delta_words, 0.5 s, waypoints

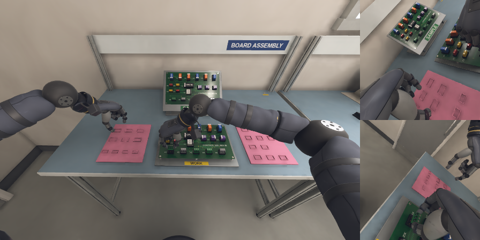R -40 446 332, 0 100 0, -100 0 2, 8, tips 15 30 124, 16 62 125, 7 45 63, -10 42 56, -22 42 51. L -257 387 396, 0 100 0, -51 0 -86, 29, tips 15 -16 125, 15 -77 125, 6 -44 74, -10 -40 66, -22 -39 60. Base. Camera 515, 0 67 74, 100 0 0

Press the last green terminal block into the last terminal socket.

R left 1 down 18 away 1 cw 1 close 8t502513497i502487496m500500500r500501500l500500500 L right 0 tipaway 0 close 1t500500500i500500500m500500499l500500500 B500500500
